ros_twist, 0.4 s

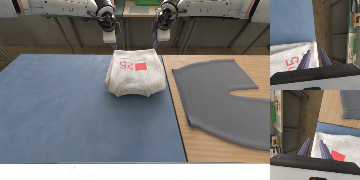R 726 -115 178, 61 3 -79, -79 -4 -61, 40. L 712 114 177, 61 3 -79, 79 4 61, 39. Base. Head 0 53. Camera 144 0 484, 61 0 -80, 0 -100 0

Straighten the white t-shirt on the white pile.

right_twist: {linear: {x: -0.005, y: -0.001, z: 0.008}, angular: {x: 0.00, y: 0.00, z: -0.01}}
right_gripper: {position: 0.040}
left_twist: {linear: {x: -0.006, y: 0.001, z: 0.009}, angular: {x: 0.00, y: -0.02, z: -0.01}}
left_gripper: {position: 0.039}
cmd_vel: {linear: {x: 0.000, y: 0.000}, angular: {z: 0.000}}
head: {pan: 0.00, tilt: 0.00}
